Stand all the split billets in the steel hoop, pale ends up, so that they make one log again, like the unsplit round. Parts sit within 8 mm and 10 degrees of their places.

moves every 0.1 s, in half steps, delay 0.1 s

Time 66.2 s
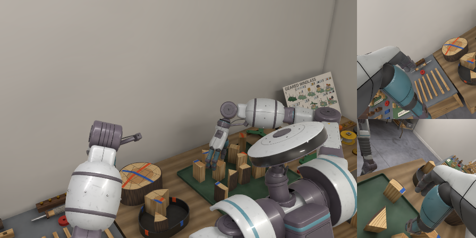C531 R551799646497600499445498417080t521508653i530608655m506608654e668745643 L440716517500600499552499415119t521514652i530370654m506370654e444735409

R608504576501494496500e556498480
R606504576e550500481
R606502578498496498500e544500481
R606502578498496498500e542498481
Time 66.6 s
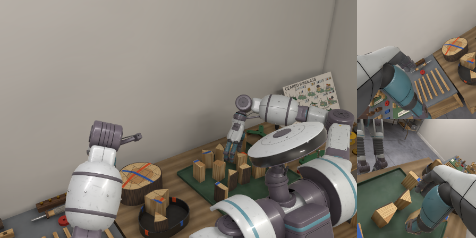C531 R573799662498600499447498415080t521508653i530608655m506608654e681745639 L440715517500600499552499415119t521514652i530370654m506370654e444735409

R608506576501494496500e533498484
R608508576e529500487
R606506578500496498500e522498490
R608512576500496498500e520504489
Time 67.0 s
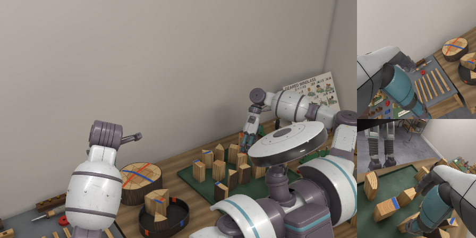C531 R592799676498600499450498413080t521508653i530608655m506608654e689744635 L440715517500600499552499415119t521514652i530370654m506370654e444735408

R600508575500496498500e509500495
R596514568501496496500e505500497
R581516557501496496500e498502502
R565510546e498500502
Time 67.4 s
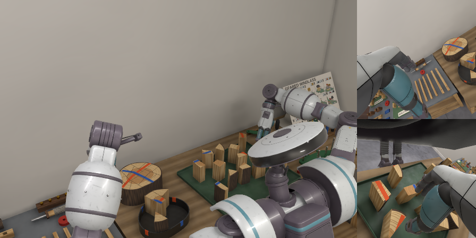C531 R616802692499600498453497412080t521508653i530608655m506608654e692745633 L440715517500600499552499415119t521514652i530370654m506370654e444735409

R541508530501498496500
R520506514
hold
hold
